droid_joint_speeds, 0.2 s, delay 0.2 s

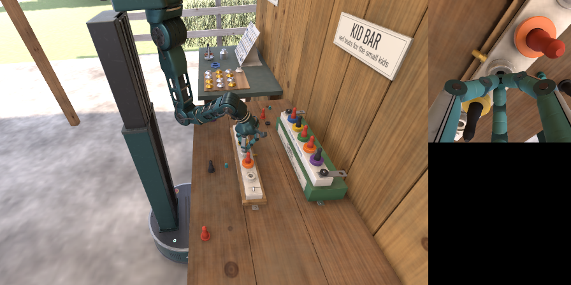R joints 41 -1 126 26 -93 145, 347 -170 87, 0 0 -100, -100 -5 0, 6, tips 0 -10 151, 11 7 151, -10 6 152. Torso joints 754. Base. Camera 155 -908 747, 5 77 -64, 99 -11 -5

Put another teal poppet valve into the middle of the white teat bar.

[0.00, -0.02, -0.05, 0.00, 0.06, -0.03, 1.00, 0.000, 0.000, 0.000, 0.000, 0.000, 0.000, 0.000, 0.000, 0.000, 0.000, 0.000, 0.000, 0.00]
